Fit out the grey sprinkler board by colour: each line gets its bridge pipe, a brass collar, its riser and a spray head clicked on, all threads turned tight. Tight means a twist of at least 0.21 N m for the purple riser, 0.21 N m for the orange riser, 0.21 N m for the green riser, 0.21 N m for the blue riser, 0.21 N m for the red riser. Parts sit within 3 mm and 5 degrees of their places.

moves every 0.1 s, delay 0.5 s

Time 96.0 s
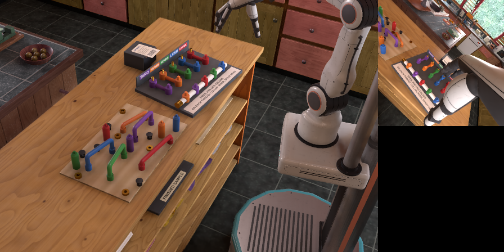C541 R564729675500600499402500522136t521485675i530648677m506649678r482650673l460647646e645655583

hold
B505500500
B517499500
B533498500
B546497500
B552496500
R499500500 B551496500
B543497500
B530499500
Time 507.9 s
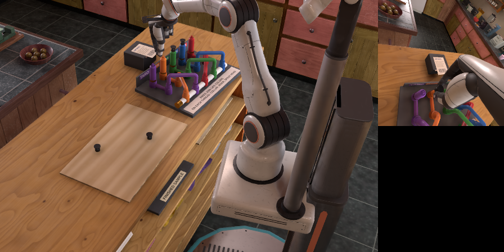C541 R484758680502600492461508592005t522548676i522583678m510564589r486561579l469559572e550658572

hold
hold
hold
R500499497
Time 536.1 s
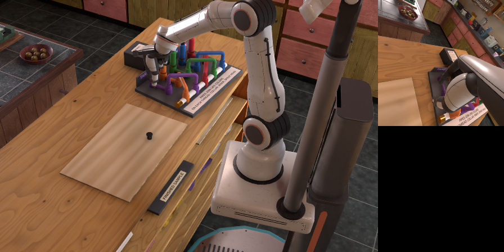C541 R478767628500600500468500595022t521536676i521597678m509562606r486558594l470556584e557643543

R504522451498504500500
R504522454498505500500
R504518466498505499500
R503514477498505499500
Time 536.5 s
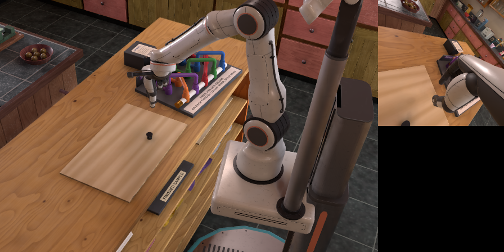C541 R479776606500600498477502597022t521537676i521597678m509562606r486558594l470556584e558642537

R501507489
hold
hold
hold
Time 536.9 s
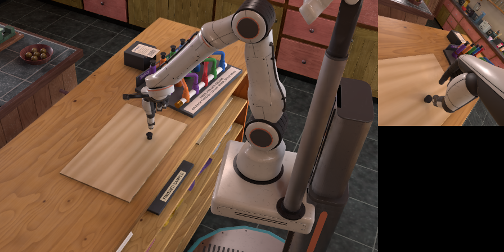C541 R480785587500600498484502599022t521537676i521597678m509562606r486558594l470556584e554643534

Rt500501500
hold
R501500501
hold
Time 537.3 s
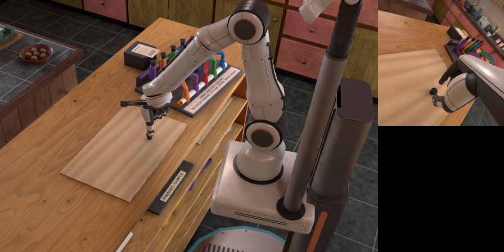C541 R480787584501600497487503599022t521537676i521597678m509562606r486558594l470556584e553643534

hold
R500501500
R500509500
R500517501
R500520501
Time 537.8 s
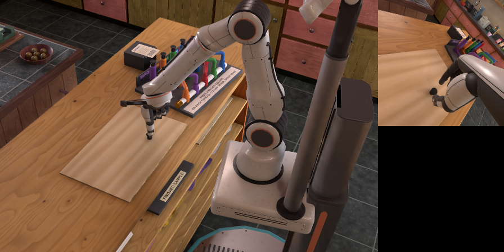C541 R480787585501600496487504599021t521538676i521597678m509562606r486558594l470556584e553643534

R500517500500501500500
R500509499
R501503500500500500500
R501499500
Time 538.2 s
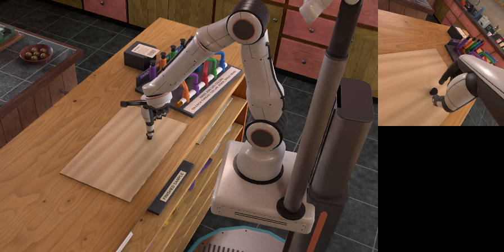C541 R480790585501600496487504599021t521538676i521597678m509562606r486558594l470556584e549644535

R501499500
hold
R501499500
R501498500
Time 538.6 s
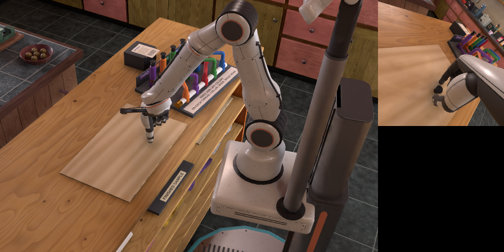C541 R480796585501600496487504599021t521538676i521597678m509562606r486558594l470556584e545646536

hold
hold
hold
Rt500504500i500496500
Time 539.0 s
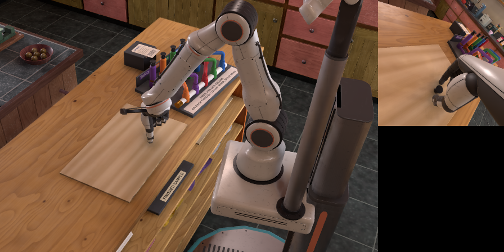C541 R480796585501600496487504599021t521538676i521597678m509562606r486558594l470556584e545646536

hold
Ri500496500
Rt500503500i500496500
Rt500503500i500496500
Ri500496500
Rt500503500i500496500
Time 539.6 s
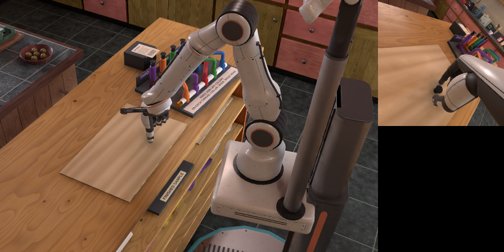C541 R480796585501600496487504599018t521540676i521596678m509562606r486558594l470556584e545646536

Rt500503500i500496500
Rt500503500i501495500
Rt500501500i500498499
Rt500505499i501494498m500500498r500500498l501500499
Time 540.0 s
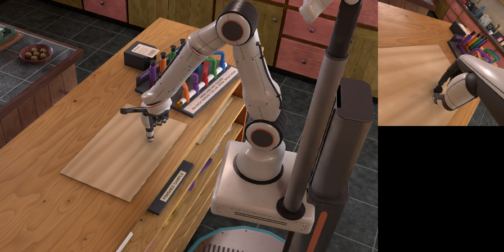C541 R480796585501600496487504599012t521544676i522591678m509562606r486558594l470556584e545646536

Rt501510497i501490497m500499495r500500496l501500496
R500493500t501512497i502489497
R500482500t501512497i501489497m500500495r500500496l501501496
R502469503i502488497m500500495r499500496l501501496
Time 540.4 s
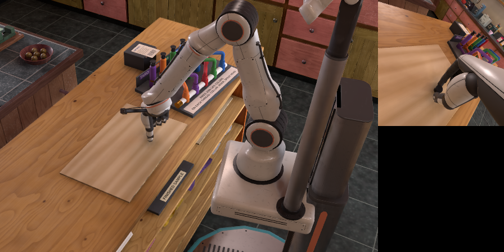C541 R480796585501600496487504599008t521545677i522587679m509562606r486558594l470556584e545646536

R503458509r499500496
R505455518m500500496r500501496l500501497
R507458529m500500496r500501496l500501497
R509466538
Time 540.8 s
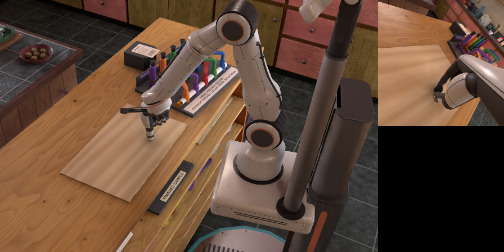C541 R480794585501600496487504599006t522547676i522586678m509561601r486557590l470556581e548645535

R510474545m500500496r500501496l500501497
R511482549
R512487551500500500500m500501497r499501497l500501498
R512491552
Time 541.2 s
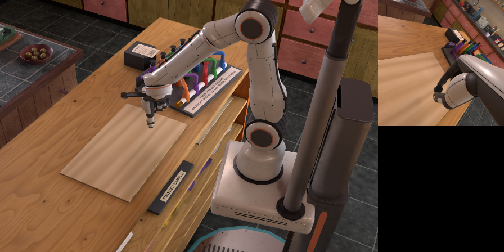C541 R481778589501600496487504599006t521546676i523585678m509562597r486557586l470557577e559641532

R512494552i501489496m500502498r499502499
R512495552
R512495552501500500500
R512494552
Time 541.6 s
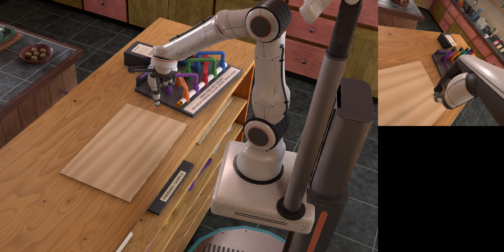C541 R486766610501600495487505599006t521546676i523585678m509562591r486559581l469559573e565641534

R512495552
R512495553
R511495551
R512494552501500500500
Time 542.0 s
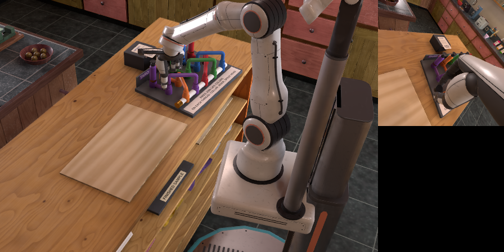C541 R492763632501600494487506599007t521546676i522585678m510564589r485560580l469559572e561642543

R512494552t502512496i502490497r500501499
R512495551
R511495551501501500500
R511495550
